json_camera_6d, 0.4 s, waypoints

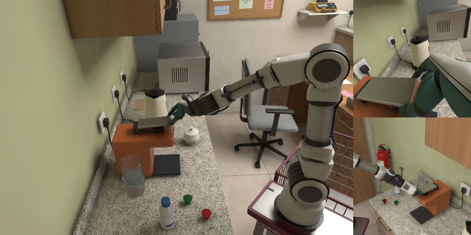R -32 11 1066, -68 64 35, -3 -50 86, 41, tips 16 9 125, 16 85 125, 6 45 63, -10 42 56. Camera 812, -3 -86 -50
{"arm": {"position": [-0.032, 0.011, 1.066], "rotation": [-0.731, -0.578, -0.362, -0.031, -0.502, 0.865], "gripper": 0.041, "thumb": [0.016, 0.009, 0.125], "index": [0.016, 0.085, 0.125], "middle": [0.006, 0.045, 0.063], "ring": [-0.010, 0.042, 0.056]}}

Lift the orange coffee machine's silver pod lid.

{"arm": {"position": [-0.052, -0.036, 1.039], "rotation": [-0.730, -0.578, -0.363, -0.031, -0.503, 0.864], "gripper": 0.026, "thumb": [0.018, 0.051, 0.114], "index": [0.019, 0.043, 0.114], "middle": [0.006, 0.045, 0.063], "ring": [-0.010, 0.042, 0.056]}}
